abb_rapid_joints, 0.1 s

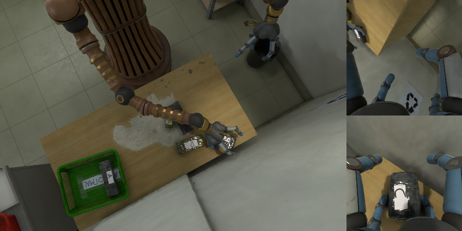R joints -1 67 -57 56 42 -50 147, 993 205 798, 63 47 -62, 7 -83 -56, 148, tips 0 -83 179, 84 0 179, 0 84 179, -85 0 179. L joints 82 69 -55 103 86 -99 10, 635 569 928, 42 -28 -86, -90 0 -44, 87, tips 0 54 179, 146 0 157, 0 -53 179, -144 0 160. Torso joints 91. Camera 895 -89 2082, -14 6 -99, 47 88 -1
T_ROB_R: MoveAbsJ [-0.8,67.4,-56.7,55.9,42.4,-50.2,146.9], vmax, fine, tool0;
T_ROB_R: g_MoveTo 147.7;
T_ROB_R: Set_thumb [0.0,-83.0,178.9];
T_ROB_R: Set_index [84.5,-0.1,178.7];
T_ROB_R: Set_middle [-0.2,84.3,178.8];
T_ROB_R: Set_ring [-84.9,0.0,178.8];
T_ROB_L: MoveAbsJ [81.8,69.4,-54.6,103.3,85.9,-99.0,10.2], vmax, fine, tool0;
T_ROB_L: g_MoveTo 87.5;
T_ROB_L: Set_thumb [0.0,53.7,178.8];
T_ROB_L: Set_index [146.0,0.0,157.4];
T_ROB_L: Set_middle [0.0,-53.4,178.8];
T_ROB_L: Set_ring [-143.6,0.0,159.7];
Set_torso [90.8];

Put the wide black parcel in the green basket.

T_ROB_R: g_MoveTo 127.9;
T_ROB_R: Set_thumb [0.0,-74.1,178.9];
T_ROB_R: Set_index [72.4,-0.1,178.7];
T_ROB_R: Set_middle [-0.2,72.3,178.8];
T_ROB_R: Set_ring [-72.9,0.0,178.8];
T_ROB_L: Set_thumb [0.0,54.2,178.8];
T_ROB_L: Set_index [146.1,0.0,157.3];
T_ROB_L: Set_middle [0.1,-53.2,178.7];
T_ROB_L: Set_ring [-146.3,0.0,157.3];
